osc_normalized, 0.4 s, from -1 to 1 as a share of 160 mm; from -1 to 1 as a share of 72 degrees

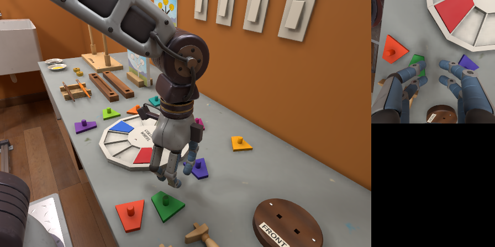R 648 -61 857, -1 0 -100, 90 43 -1, 25, tips 18 -21 147, 18 20 147, -18 20 147, -18 -20 147. Camera 452 -352 1201, 51 68 -53, 82 -58 4

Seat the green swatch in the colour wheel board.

[-0.021, -0.036, 0.000, 0.000, 0.000, -0.021, 0.59, 0.000, 0.000, 0.000, 0.000, 0.000, 0.000, 0.000, 0.000, 0.000, 0.000, 0.000, 0.000]
